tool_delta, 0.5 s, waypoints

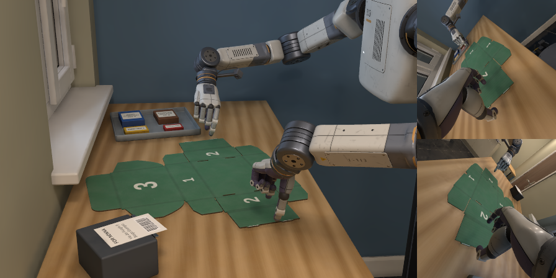R 0 534 1524, -12 98 -13, 16 -11 -98, 42, tips 15 7 120, 15 85 120, 6 44 74, -10 40 66, -21 39 60. L 137 534 1038, -15 99 8, 13 10 -99, 44, tips 16 -5 123, 15 -85 120, 6 -44 75, -10 -40 66, -21 -39 60. Base. Camera 579, 0 35 94, 100 0 0

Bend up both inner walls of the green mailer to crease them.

R487496504500500500479t500517488i501485488m500500498r500500498l500501499 L498494504500500500483t500486486i501511487m501500498r500500498l500500499 B500500500
